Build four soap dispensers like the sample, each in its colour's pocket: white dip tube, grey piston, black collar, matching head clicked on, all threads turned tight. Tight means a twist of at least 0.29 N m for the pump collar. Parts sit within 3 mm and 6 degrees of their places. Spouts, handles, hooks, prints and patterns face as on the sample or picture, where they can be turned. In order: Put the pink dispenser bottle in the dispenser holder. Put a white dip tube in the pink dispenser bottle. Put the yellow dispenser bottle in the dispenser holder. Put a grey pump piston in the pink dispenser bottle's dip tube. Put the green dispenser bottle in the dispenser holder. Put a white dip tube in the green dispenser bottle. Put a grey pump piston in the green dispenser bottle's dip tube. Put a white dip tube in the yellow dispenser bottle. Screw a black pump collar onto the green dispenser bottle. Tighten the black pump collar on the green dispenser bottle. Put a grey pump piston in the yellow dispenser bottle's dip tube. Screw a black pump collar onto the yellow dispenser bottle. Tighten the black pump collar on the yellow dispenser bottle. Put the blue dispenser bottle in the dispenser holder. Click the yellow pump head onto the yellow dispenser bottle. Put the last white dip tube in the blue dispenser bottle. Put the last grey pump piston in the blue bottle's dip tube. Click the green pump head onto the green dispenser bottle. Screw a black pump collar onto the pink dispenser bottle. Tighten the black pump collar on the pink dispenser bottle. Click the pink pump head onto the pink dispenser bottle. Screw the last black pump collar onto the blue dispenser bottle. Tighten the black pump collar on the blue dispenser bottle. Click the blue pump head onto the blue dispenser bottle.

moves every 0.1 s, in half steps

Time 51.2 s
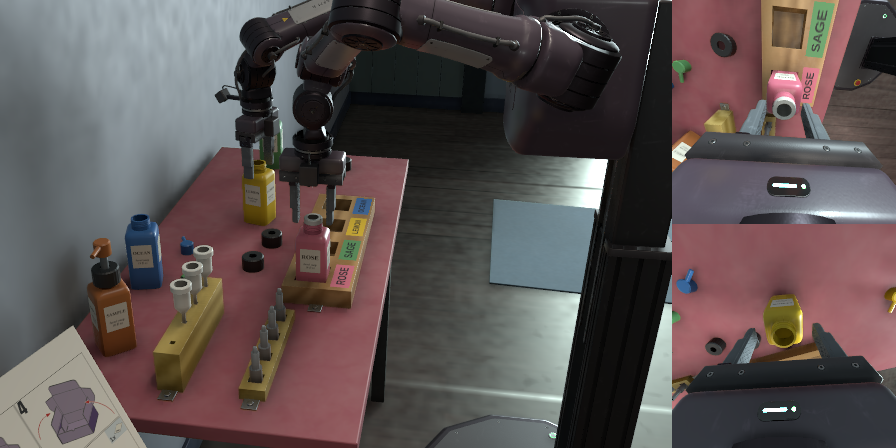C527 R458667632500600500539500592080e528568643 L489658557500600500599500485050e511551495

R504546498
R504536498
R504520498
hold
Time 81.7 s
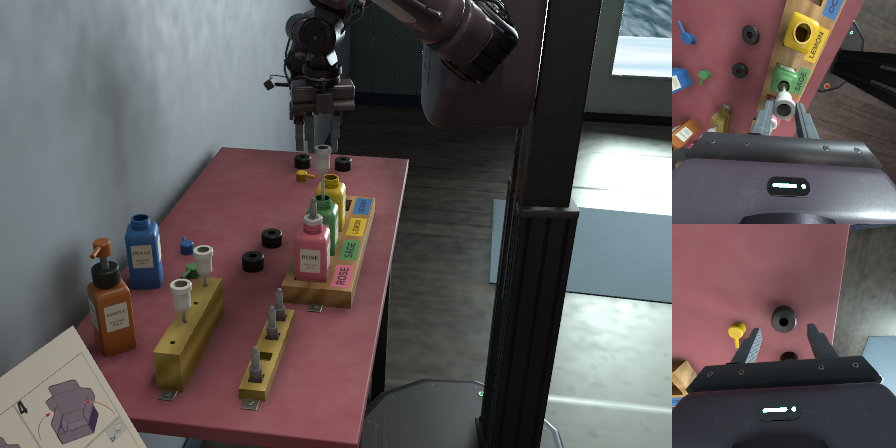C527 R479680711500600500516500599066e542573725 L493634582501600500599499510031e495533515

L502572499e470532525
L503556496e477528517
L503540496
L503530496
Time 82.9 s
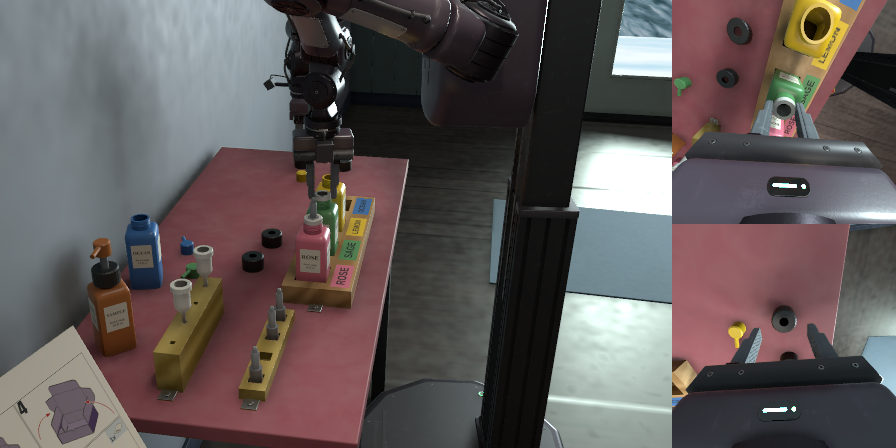C527 R479680711500600500516500599066e542573725 L493658582500600500599500510031e486546522

hold
L501500497500500500500
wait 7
L501500497500500500519
hold
hold
hold
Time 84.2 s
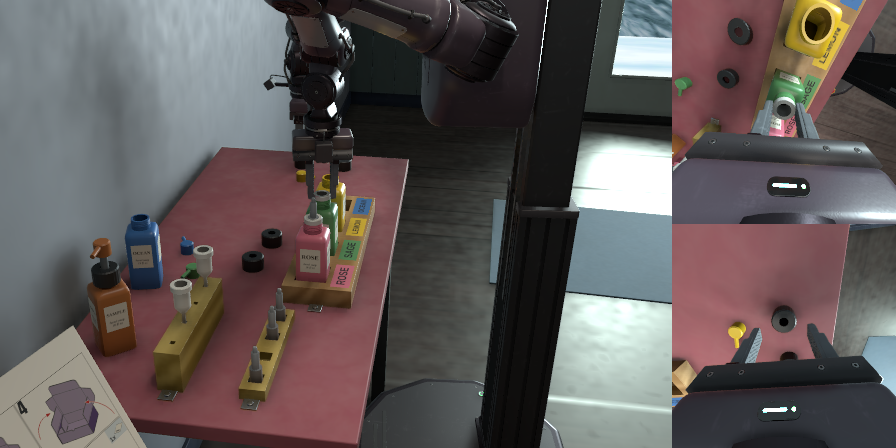C527 R479680711500600500516500599066e542573725 L493658582500600500599500510037e486546522

hold
L504498498
hold
L502486499
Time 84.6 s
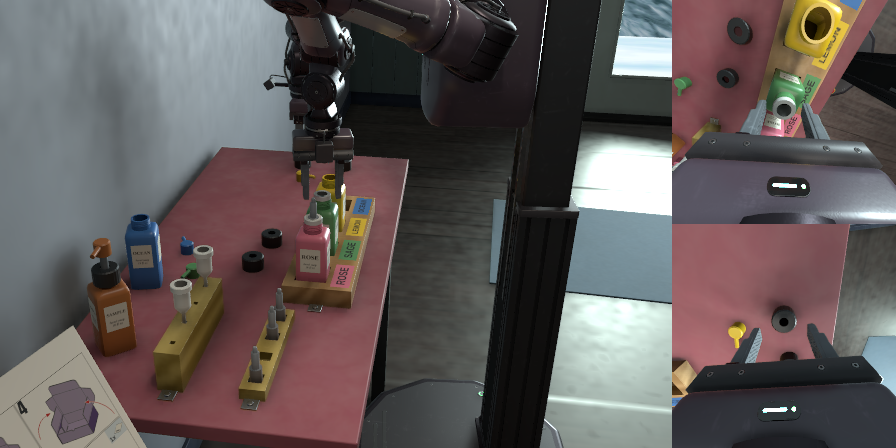C527 R479680711500600500516500599066e542573725 L493658582500600500599500510050e486546522

L501468497
L476462487502496499500
L439470473500494500484
L412486457500492500500e516494464
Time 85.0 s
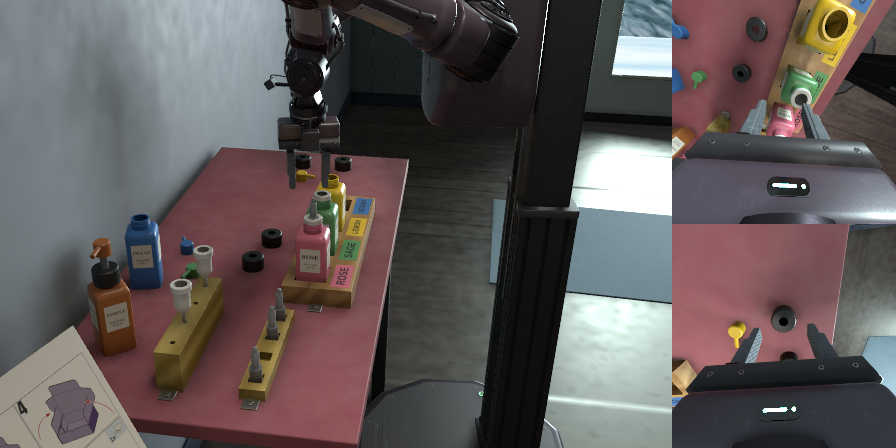C527 R479680711500600500516500599066e542573725 L484651579500600500599500513050e489543516

R501498497 L405504443500490500500e514502463
L412518429500488500500e510522456
L428526417500486500500e510546440
L453532403501486502500e519558427
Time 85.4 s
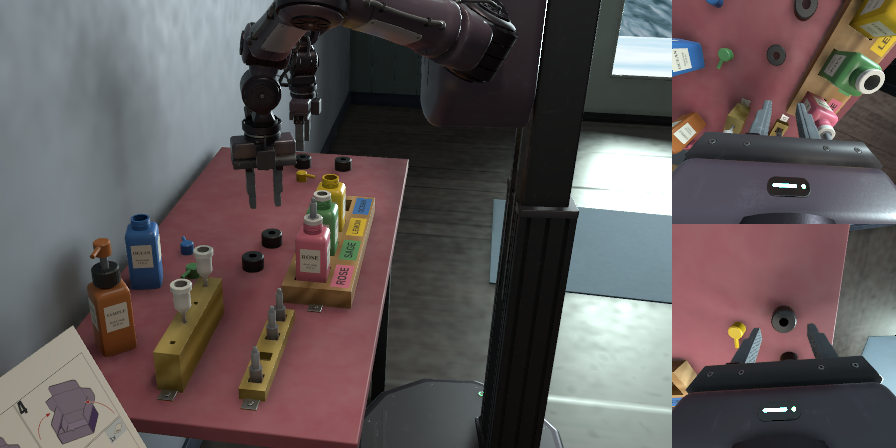C527 R479680711500600500516500599066e542573725 L466655562501600500597499523034e492548505

L478538391501486502500e534564416
L503538388498486501500e545556417
L524534392498488501500e560552417
L539530404500490500500e568550424
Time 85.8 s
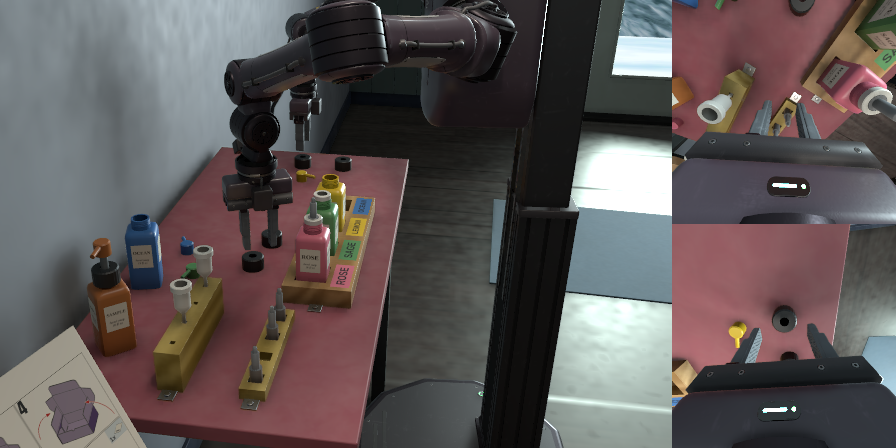C527 R479680711500600500516500599066e542573725 L466663541500600500595500531034e503560486

L543524418500492500500e570542437
L537516441498494501500
L526510461
L517504479500498500500
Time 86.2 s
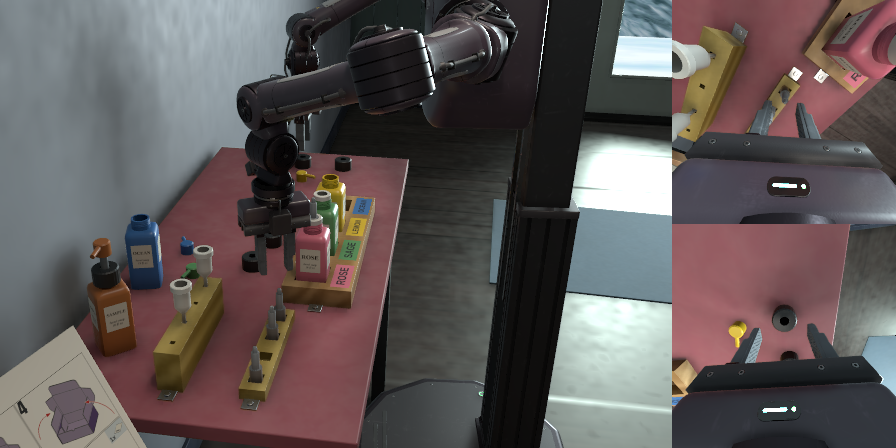C527 R479680711500600500516500599066e542573725 L475667527500600500593500536034e516567475

L512502488
hold
L505500496
hold
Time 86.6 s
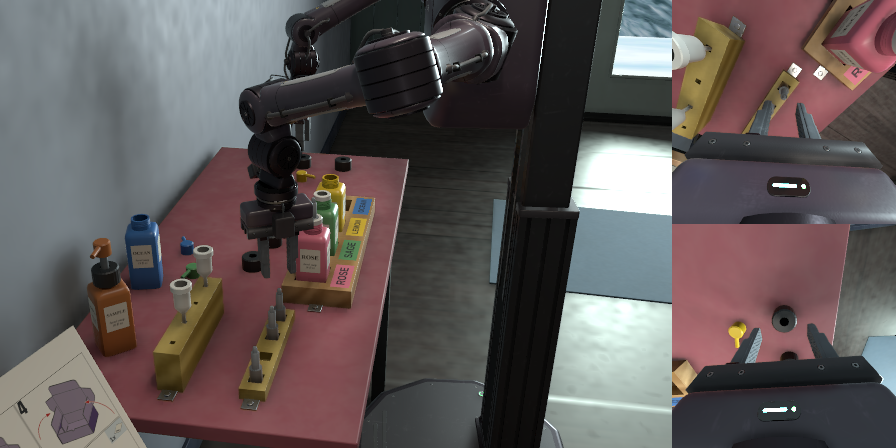C527 R479680711500600500516500599066e542573725 L476668526500600500593500536034e519567474

hold
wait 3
L501498502
hold
hold
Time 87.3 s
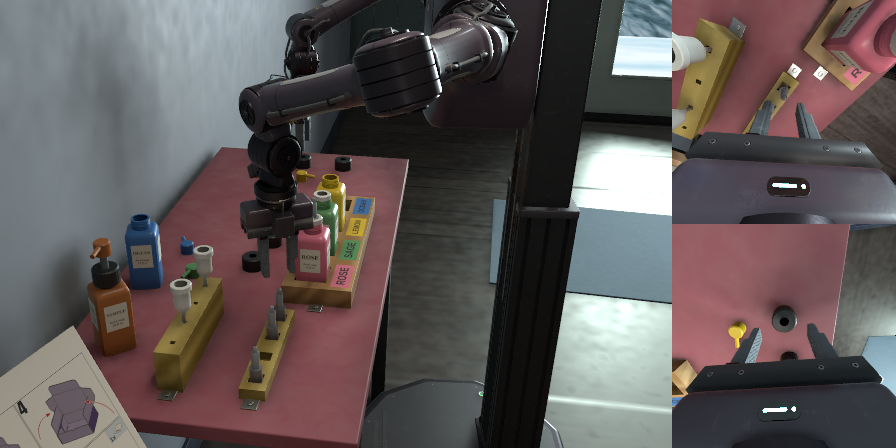C527 R479680711500600500516500599066e542573725 L475667526500600500593500536034e518567474

L502502499
L502516499
L503532501
L503538501e490522502
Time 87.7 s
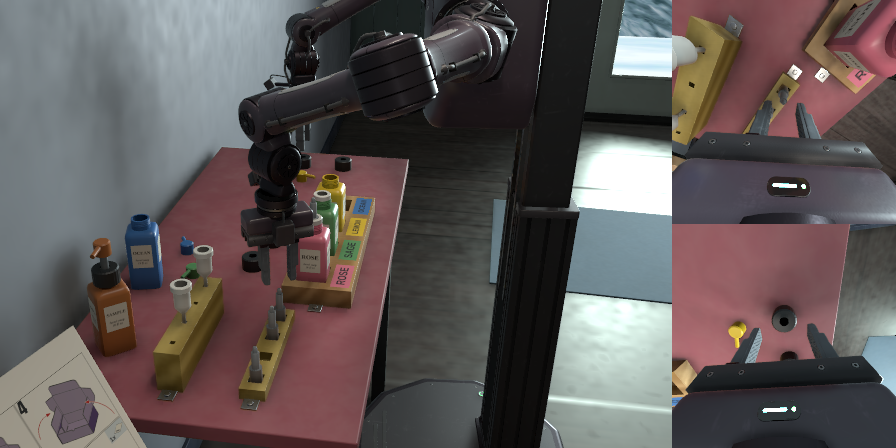C527 R479680711500600500516500599066e542573725 L476672526501600500593499536034e517568475

L502538499
L502536499
L502534499
L502530499
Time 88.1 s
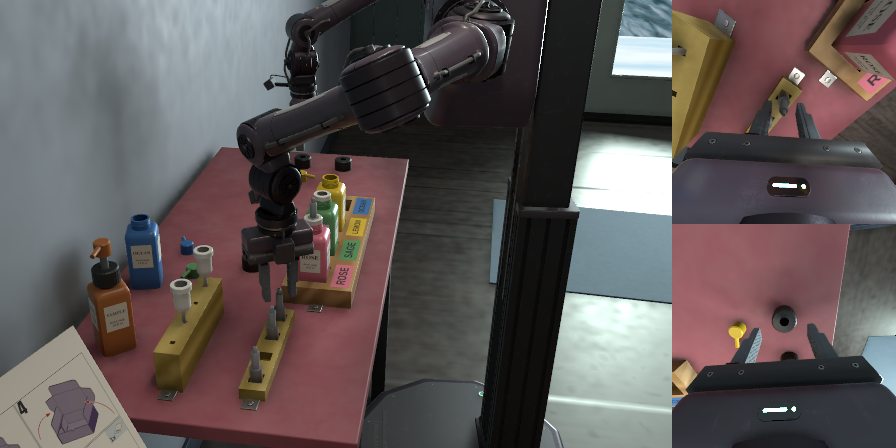C527 R479680711500600500516500599066e542573725 L476680526501600500593499536034e515572476

L502526499
L502514499
hold
hold
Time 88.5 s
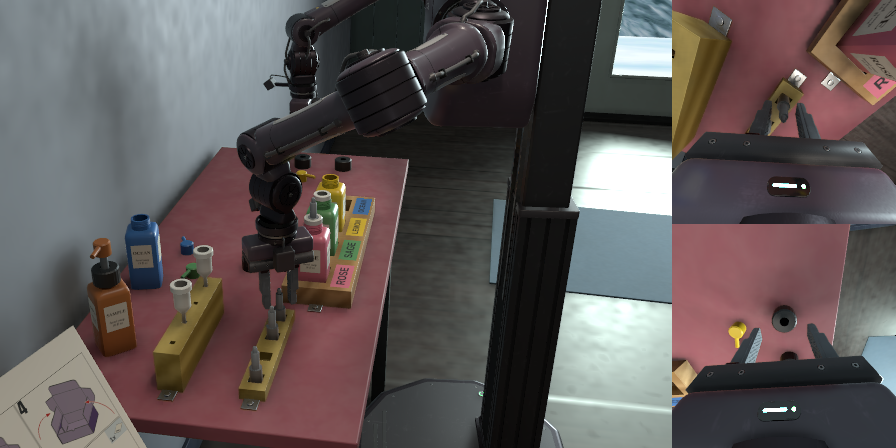C527 R479680711500600500516500599066e542573725 L476683526500600500593499536034e514574477

L502498499501500502472
hold
hold
L502500499
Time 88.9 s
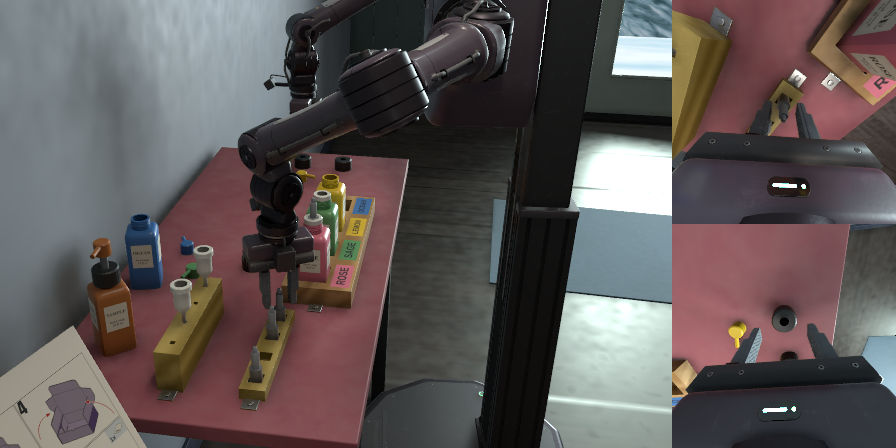C527 R479680711500600500516500599066e542573725 L476683526500600501593500536029e514574476

hold
hold
hold
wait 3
L502480499
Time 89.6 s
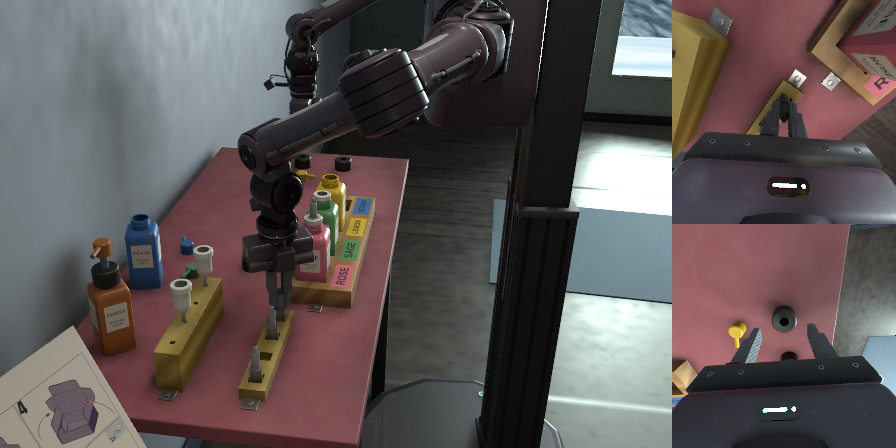C527 R479680711500600500516500599066e542573725 L476683526500600501593500536011e514574476

L503458501
L499434507
L497416517
L494410538e479464516
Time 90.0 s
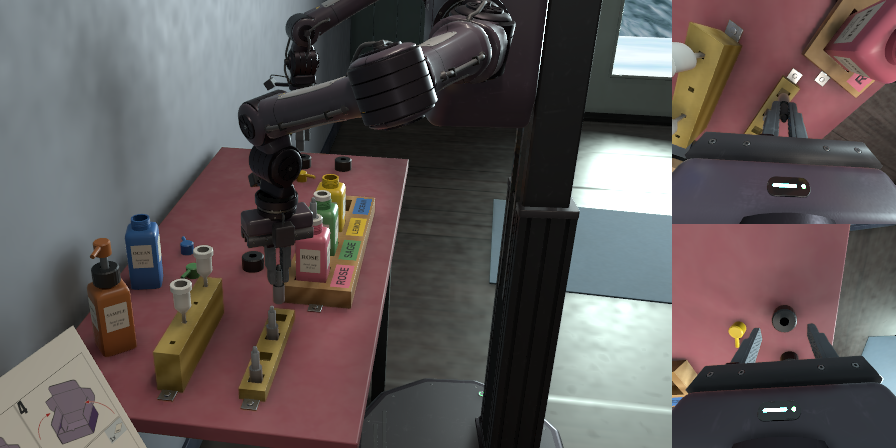C527 R479680711500600500516500599066e542573725 L475672528499600501593500536011e517570475

L490414560e459462530
L492424579e445460543
L498432589e438448557
L505440595e439436568
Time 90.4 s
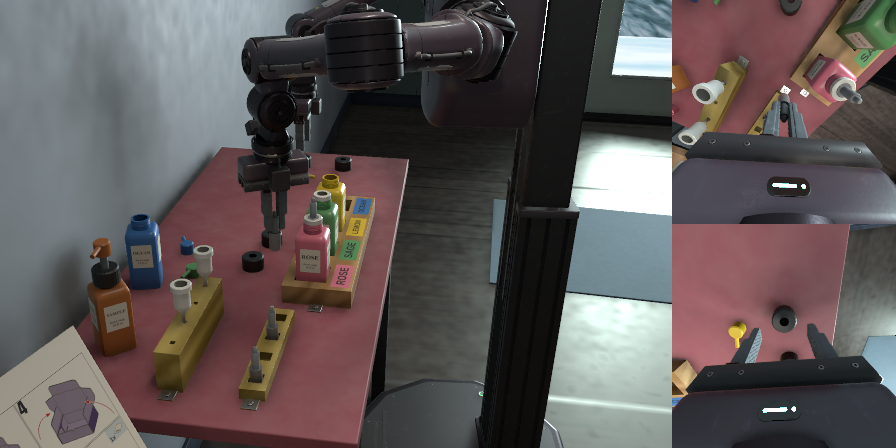C527 R479680711500600500516500599066e542573725 L473653545500600500593500536011e507560483

L516448596500500500500e445440572
L528452597e454440577
L536458596e461450578
L548464593e464466574
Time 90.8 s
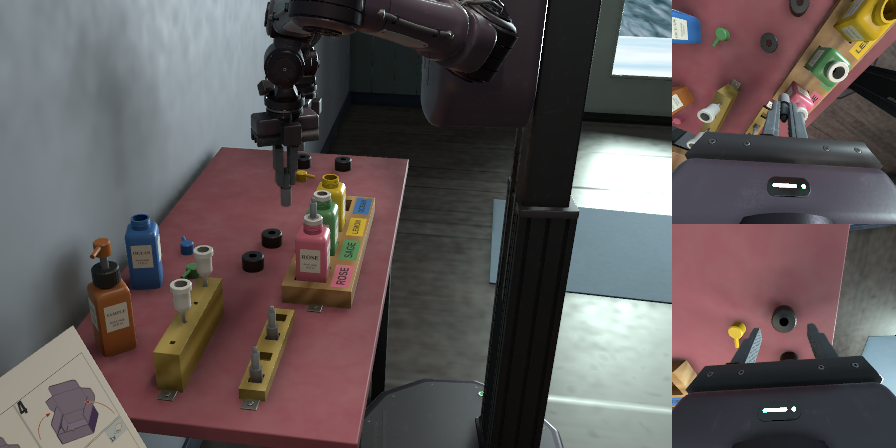C527 R479680711500600500516500599066e542573725 L478642566499600500593501536011e496547499

L556472587e467480571
L557486570e472490564
L551500553e477498555
L538510533
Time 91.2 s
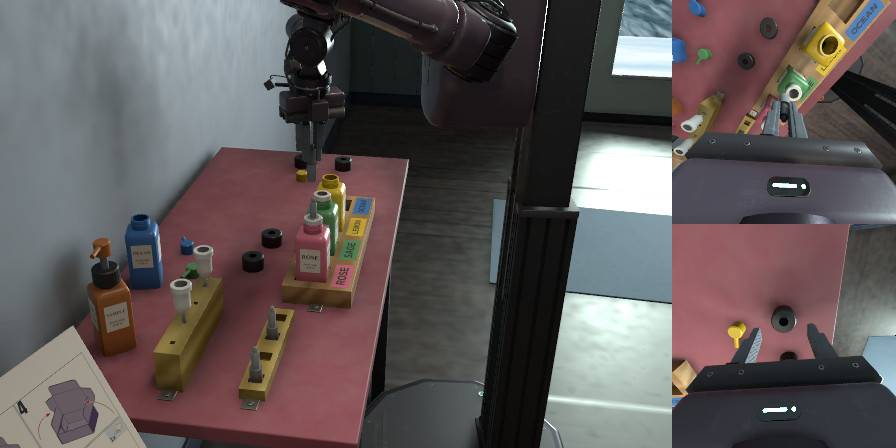C527 R479680711500600500516500599066e542573725 L489639583499600500593501536011e490544513

L521516517
L509514505
L504510500
hold
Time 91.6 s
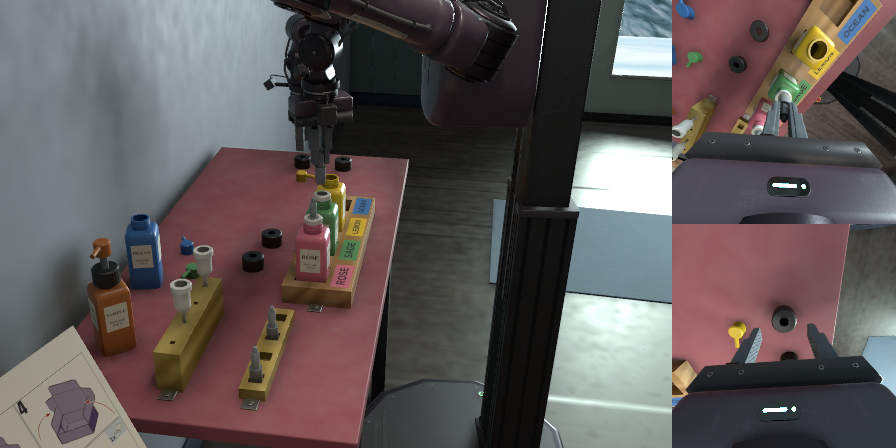C527 R479680711500600500516500599066e542573725 L492642585500600500593500536011e488545517

hold
L501500497
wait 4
L503498496
hold
hold
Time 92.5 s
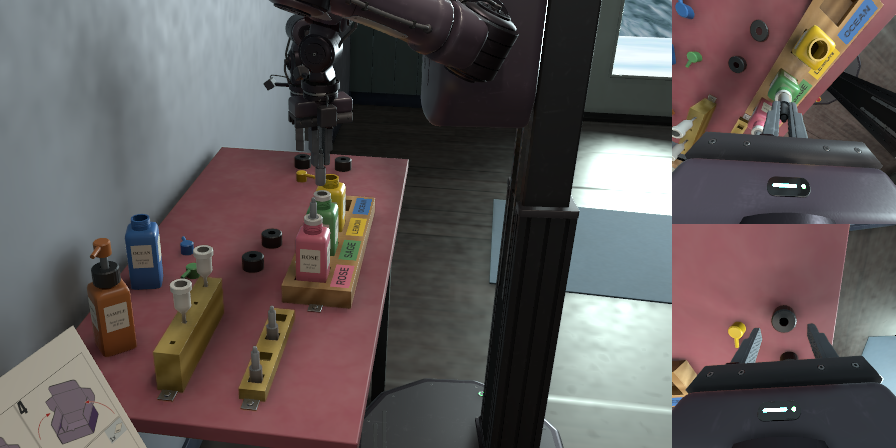C527 R479680711500600500516500599066e542573725 L492642585500600500593500536011e488545516

hold
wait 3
L506504489
L509510481
L506512484499500498500
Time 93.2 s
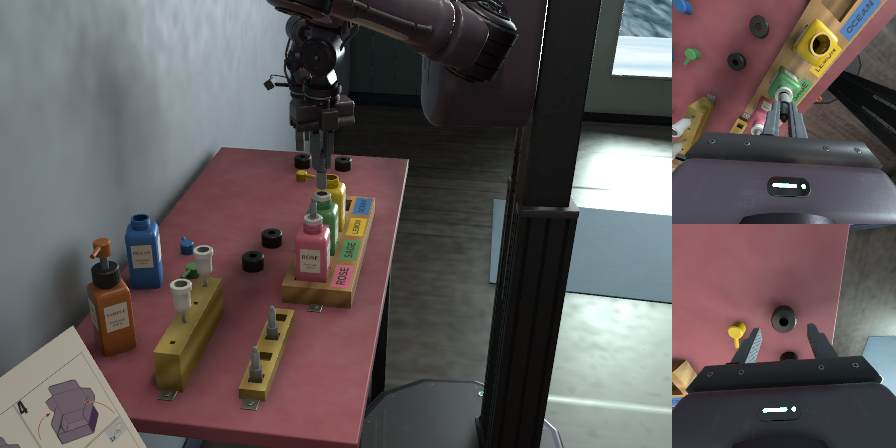C527 R479680711500600500516500599066e542573725 L493643583500600500593500536011e488546515

L503510492
L502514499500500500500
L502520499
L503524496
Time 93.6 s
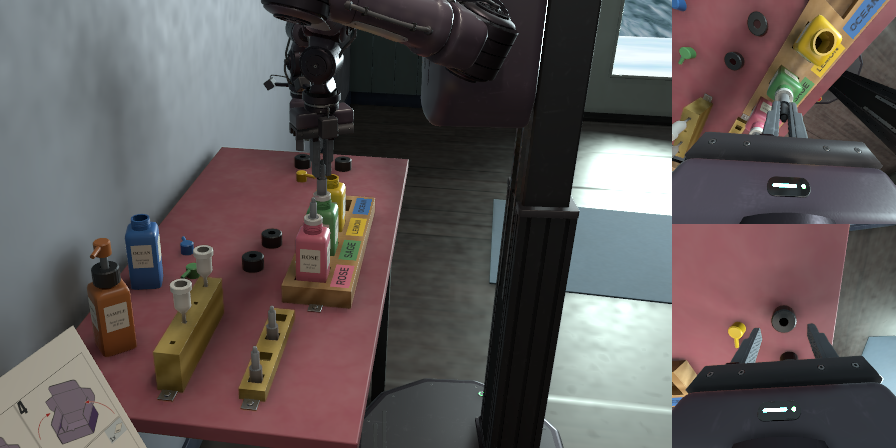C527 R479680711500600500516500599066e542573725 L493647583500600500593500536011e487548515

L503524496
L503526496
L503526496
L503526496
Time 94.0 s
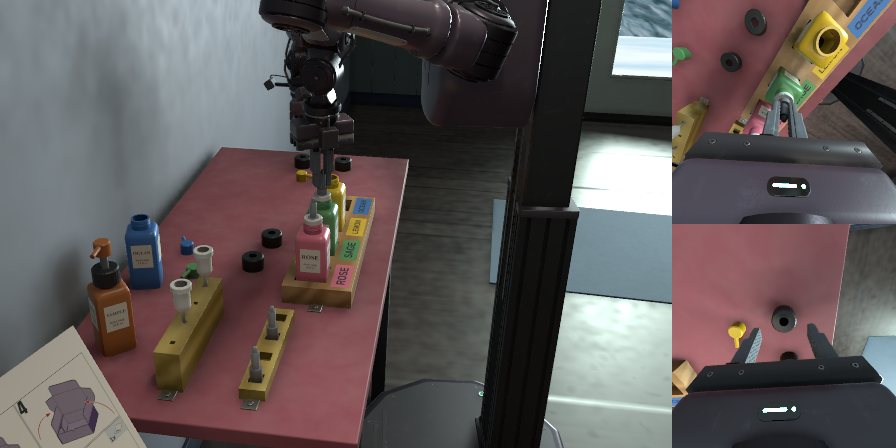C527 R479680711500600500516500599066e542573725 L493652583500600500593500536011e486551516

L503524496
L503516496
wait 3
L501498497
hold
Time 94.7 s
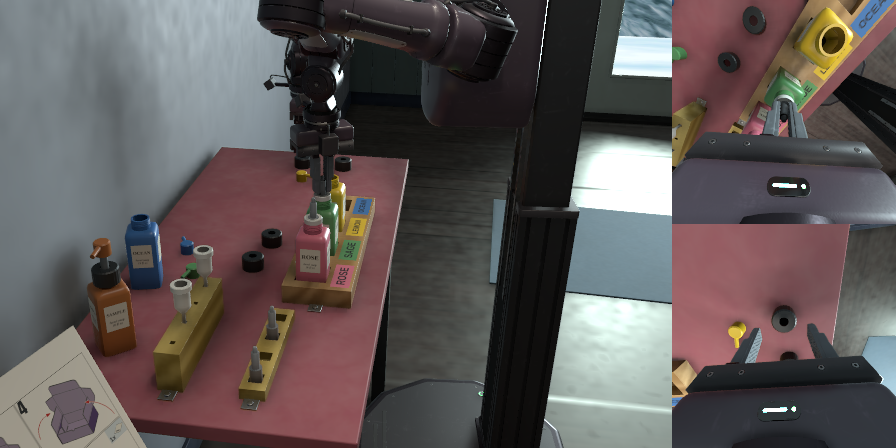C527 R479680711500600500516500599066e542573725 L493655583500600500593500536011e485553517

L502500499
hold
L504500498500500500518
hold
hold
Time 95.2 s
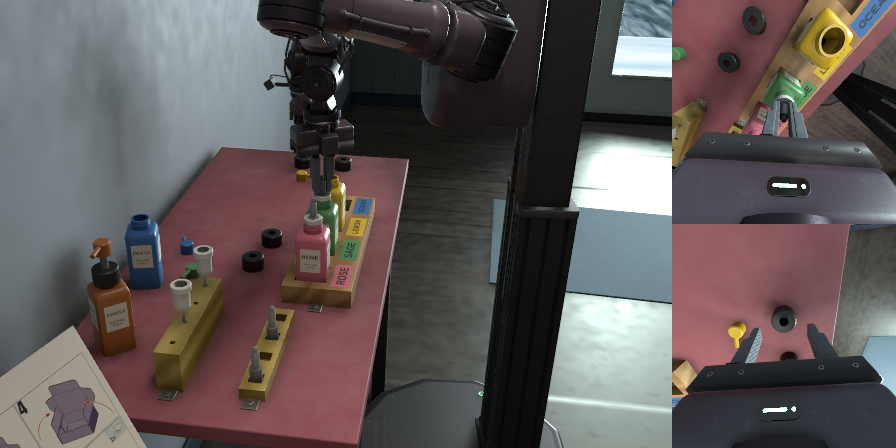C527 R479680711500600500516500599066e542573725 L493655583500600500593500536019e485553517

hold
L501498497
hold
hold
L502484499
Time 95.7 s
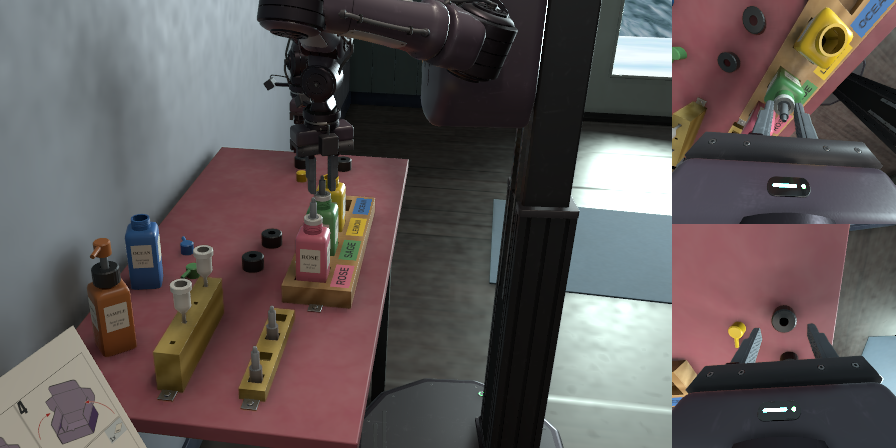C527 R479680711500600500516500599066e542573725 L493654583500600500593500536029e485553517

L501464497
L494444487500502500500
L479430474500506500526
L457446450500512500500
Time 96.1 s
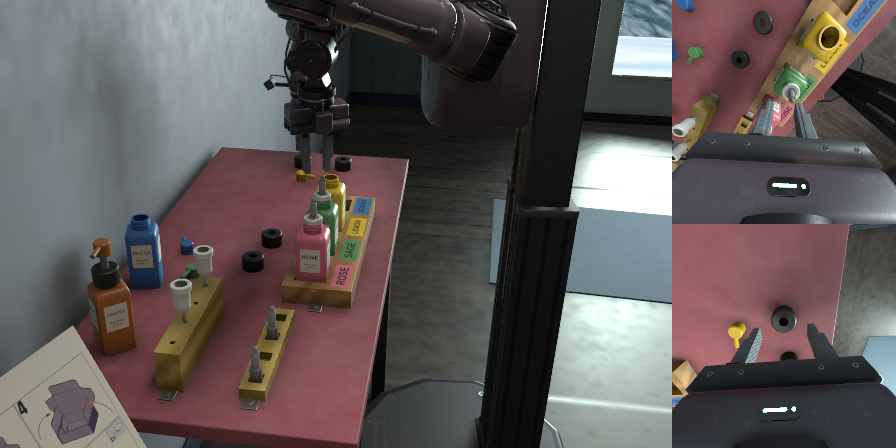C527 R479680711500600500516500599066e542573725 L489642579500600500594500533029e489548511

L433478427500520500500e538488436
L420502414500524500500e536500439
L418512410500526500500e531508448
L419520412500530500500
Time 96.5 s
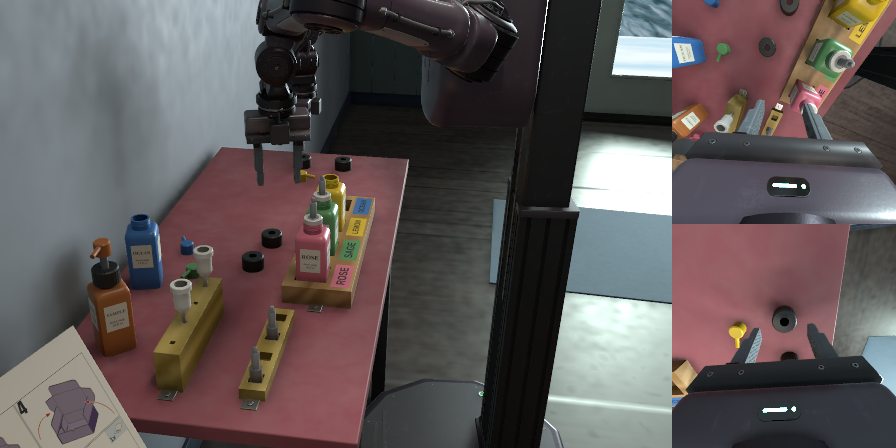C527 R479680711500600500516500599066e542573725 L472643560501600500599499515055e498547497

L420522414498530501500
L421522415499528503500
L423524415501528502500
L428524421500524500500
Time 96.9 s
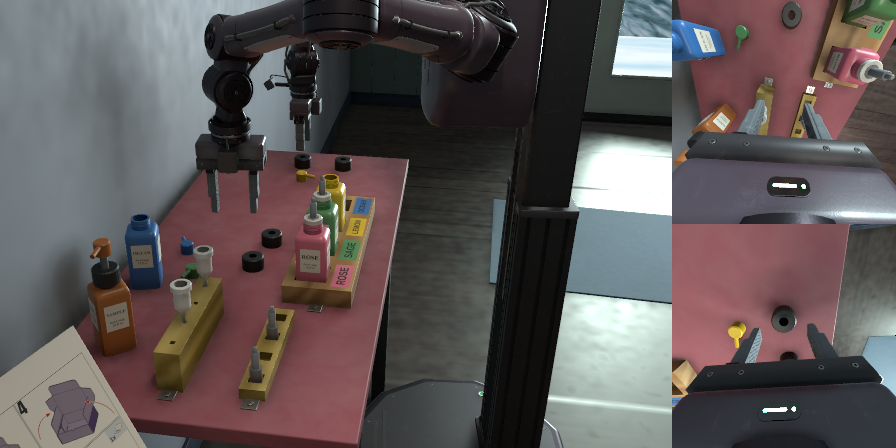C527 R479680711500600500516500599066e542573725 L454648542501600501600499494055e501551491

L437520430498518501500e491504509
L451514448499514503500e492506506
L469508466499508503500e492518502
L484504481e494516501
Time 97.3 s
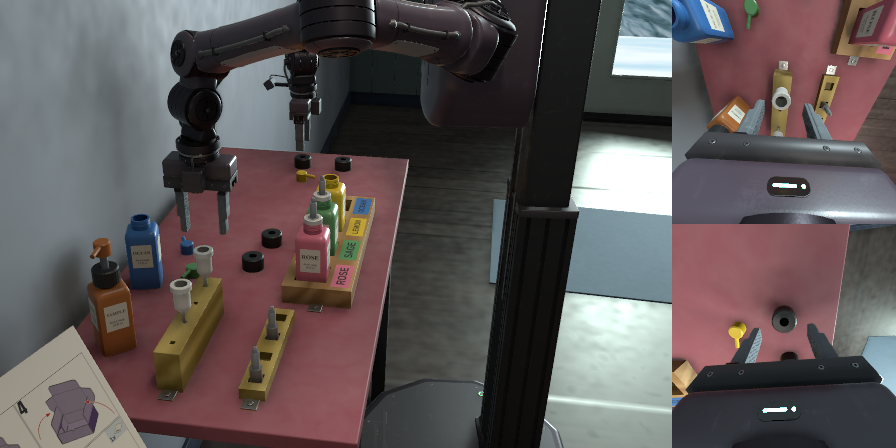C527 R479680711500600500516500599066e542573725 L445651532500600500599499485055e500553491

L492502488500502500500e495508503
hold
L501500497
hold
L502498499
hold
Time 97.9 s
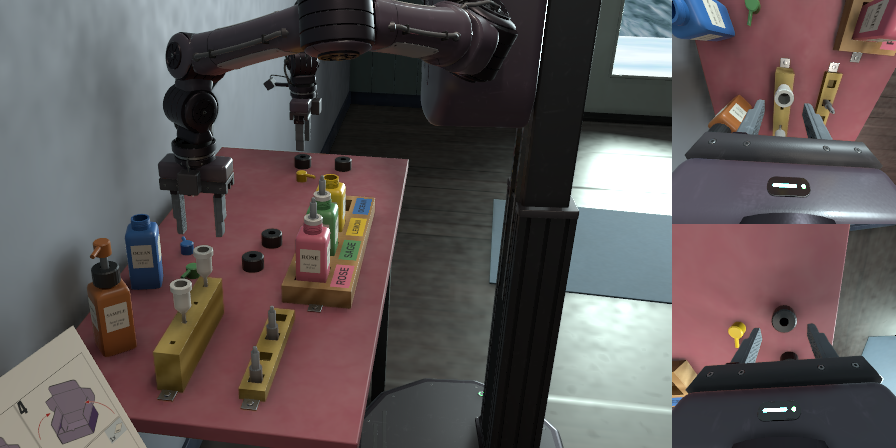C527 R479680711500600500516500599066e542573725 L443651531501600500599499484055e500554491

hold
hold
L503498501
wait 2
L504512498501500502500
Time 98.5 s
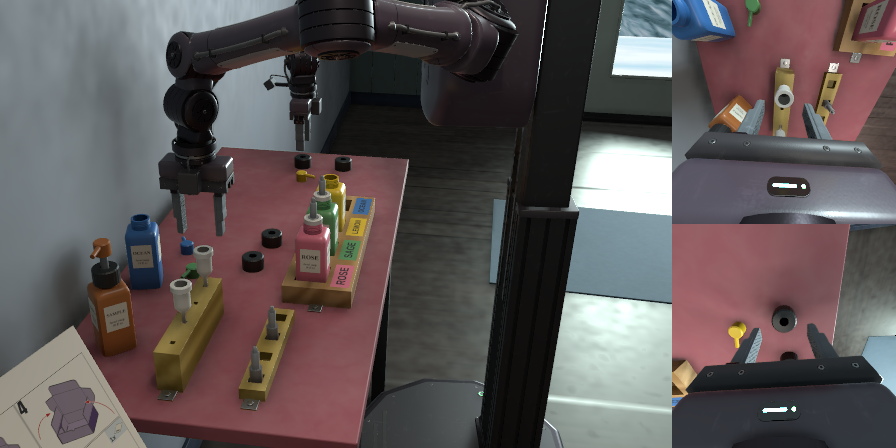C527 R479680711500600500516500599066e542573725 L443651531501600500599499485055e500554491

L504524498
L504532498
L502534499
L502530499
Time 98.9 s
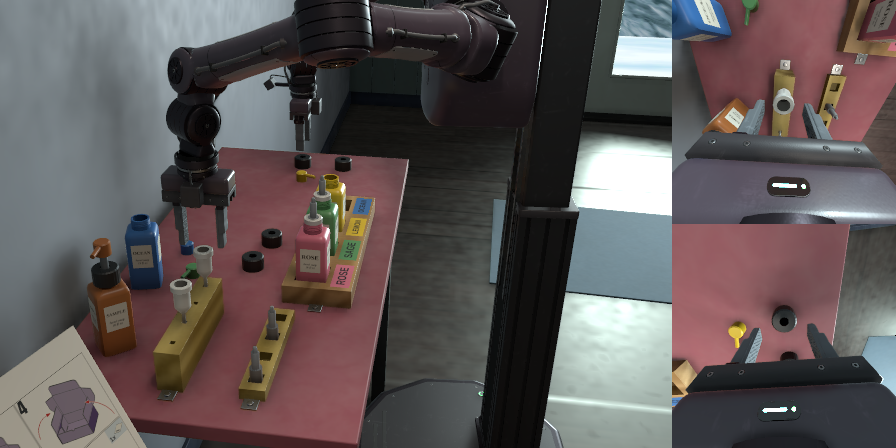C527 R479680711500600500516500599066e542573725 L444658531500600500599500485055e499557491

L504522498
L503512496
hold
hold
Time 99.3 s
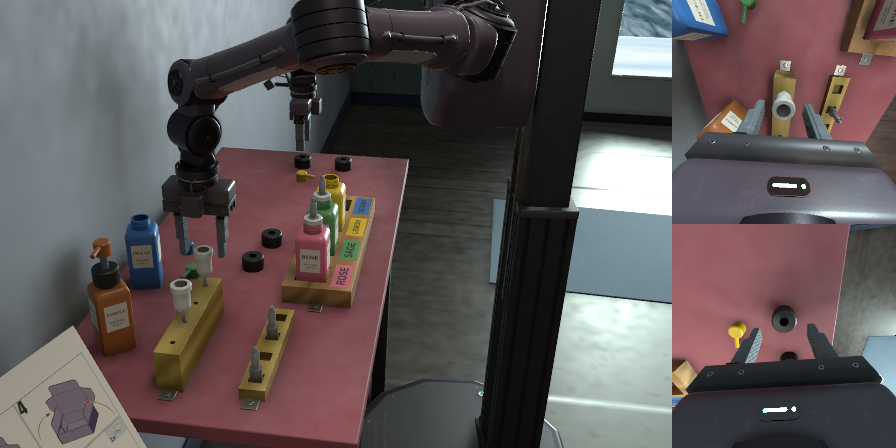C527 R479680711500600500516500599066e542573725 L444661531500600500599500484055e498559492

L502498499500500500469
hold
hold
hold
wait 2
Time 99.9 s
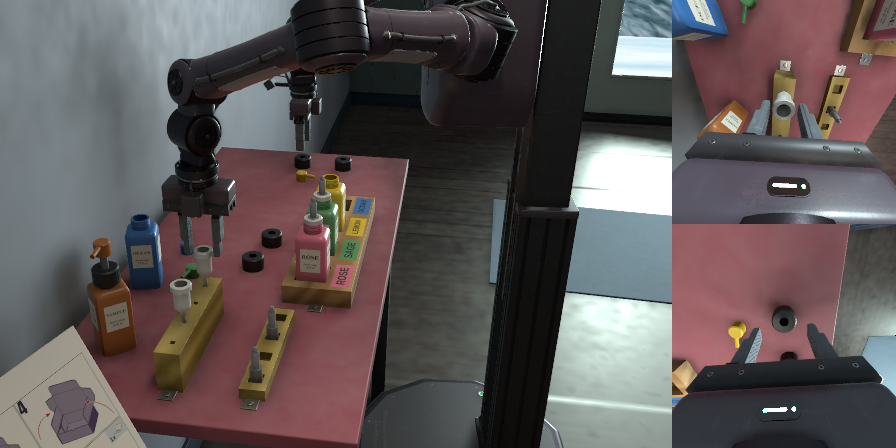C527 R479680711500600500516500599066e542573725 L444661531500600500599500484033e498559492

hold
hold
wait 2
L502480499
L502456499
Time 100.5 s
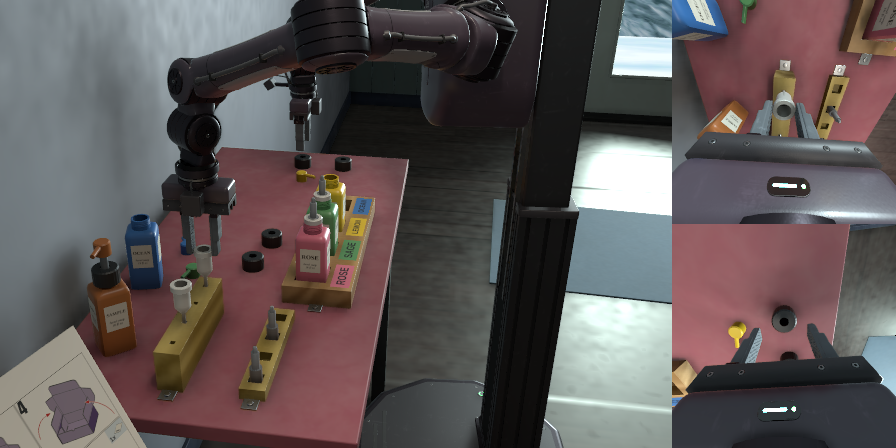C527 R479680711500600500516500599066e542573725 L444661531500600500599500484032e499558491

L504428498
L506408504
L518402520
L533410542e510456511
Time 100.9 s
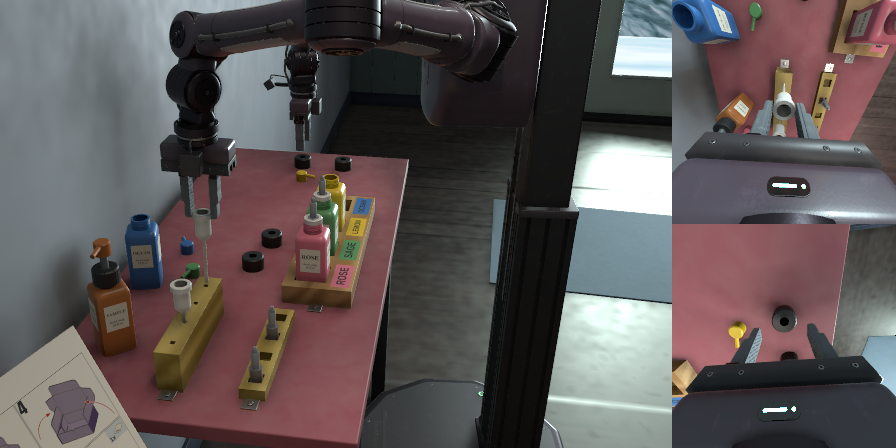C527 R479680711500600500516500599066e542573725 L445641533500600500599500484032e502551490

L547430564e505452520
L560450580e498452529
L566462589e494456534
L566468590e488466536
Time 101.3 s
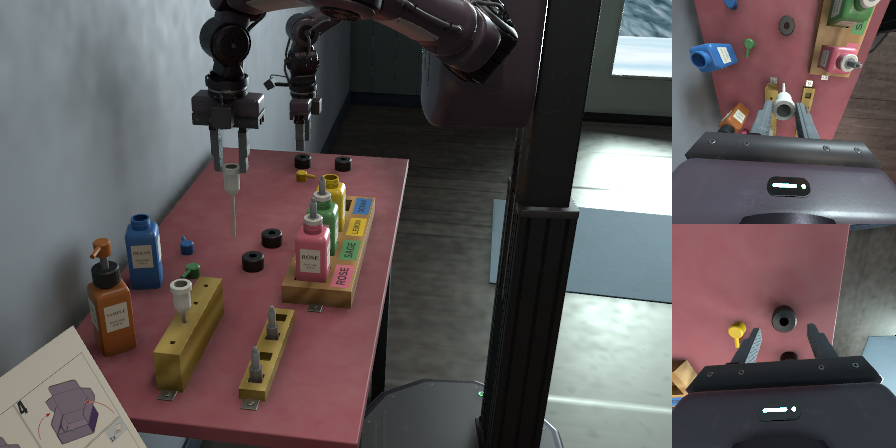C527 R479680711500600500516500599066e542573725 L457629550500600500599500485032e503541495

L566470590e490460544
L566472590e491458551
L567476592e483470554
L567478592e479480558
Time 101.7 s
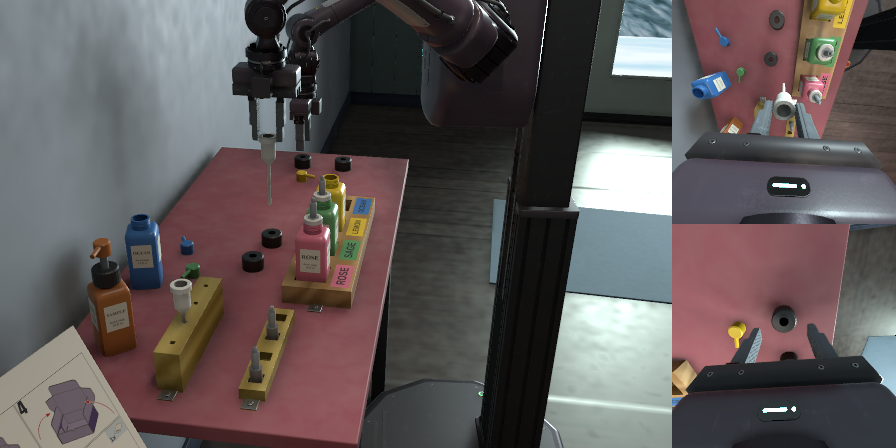C527 R479680711500600500516500599066e542573725 L469623568500600499599500485032e501533505

L567480592e479482563
L569482591e479484569
L569486591e478486576
L566490590e481490582
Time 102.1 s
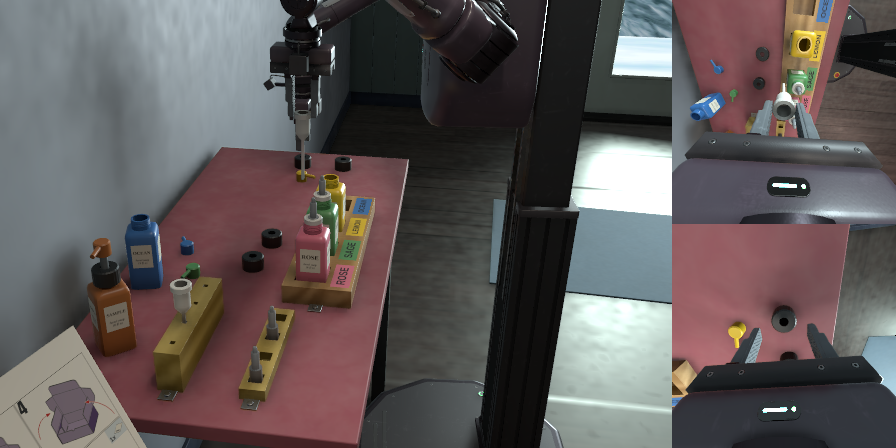C527 R479680711500600500516500599066e542573725 L486619591500600499599500484032e497528520

L560498580
L550506565
L533514542
L519518522
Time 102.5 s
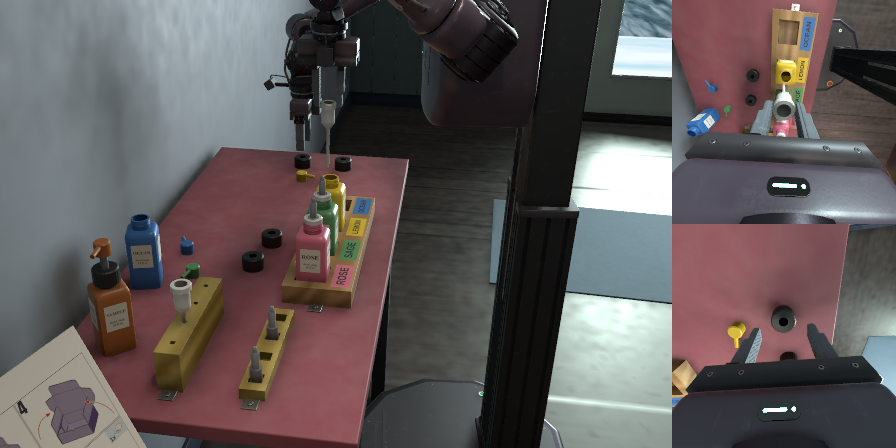C527 R479680711500600500516500599066e542573725 L496620607500600499599500484032e493529535

L509514509
L504510500
L504506498
hold
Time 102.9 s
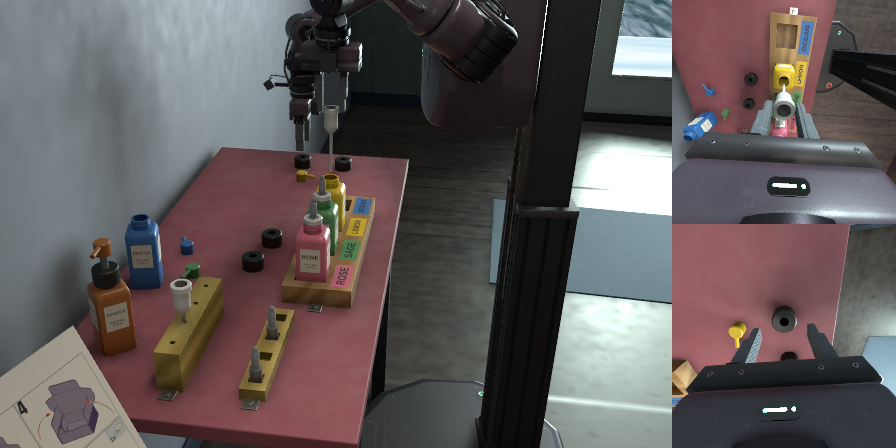C527 R479680711500600500516500599066e542573725 L497623608500600500599500484032e492530537

hold
hold
hold
hold
L502498495
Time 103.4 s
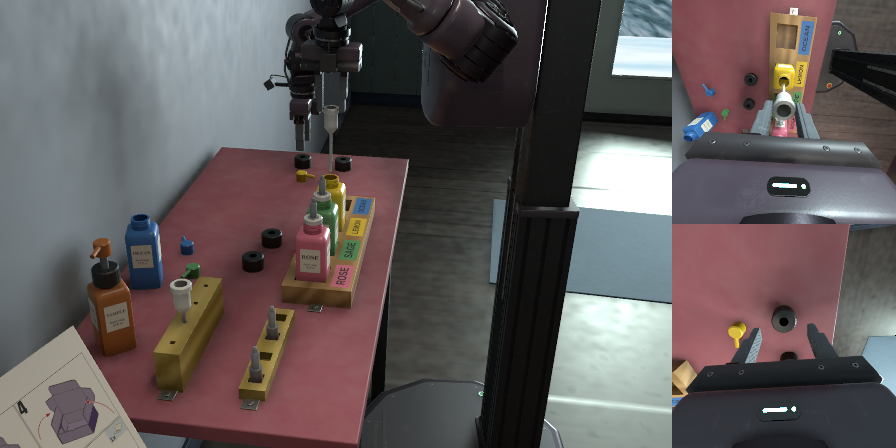C527 R479680711500600500516500599066e542573725 L497623608500600500599500484032e492530537

hold
hold
hold
L501500497
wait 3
L502514499
